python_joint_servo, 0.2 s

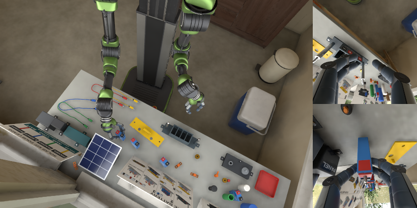R joints -17 9 85 7 -43 -140, 599 26 840, 11 57 -81, -98 20 0, 22, tips 0 -20 145, 12 19 146, -12 19 146. L joints 20 -18 135 -46 -105 -92, 322 400 941, 21 16 -97, -49 87 3, 34, tips 0 26 146, 12 -25 147, -12 -25 147. Torso joints 657. Base. Camera 842 241 2175, -36 -5 -93, -33 94 8
right.servo_j([-0.305, 0.164, 1.479, 0.116, -0.752, -2.450])
right.gripper.move(0.022)
right.move_thumb(0.000, -0.020, 0.145)
right.move_index(0.012, 0.019, 0.146)
right.move_middle(-0.012, 0.019, 0.146)
left.servo_j([0.346, -0.312, 2.362, -0.796, -1.828, -1.612])
left.gripper.move(0.034)
left.move_thumb(0.000, 0.026, 0.146)
left.move_index(0.012, -0.025, 0.147)
left.move_middle(-0.012, -0.025, 0.147)
torso.move(0.657)
base.move(0.000, 0.000, 0.000)

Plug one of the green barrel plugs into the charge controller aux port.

right.servo_j([-0.306, 0.164, 1.475, 0.112, -0.746, -2.445])
right.gripper.move(0.007)
right.move_thumb(0.000, -0.007, 0.141)
right.move_index(0.012, 0.009, 0.143)
right.move_middle(-0.012, 0.009, 0.143)
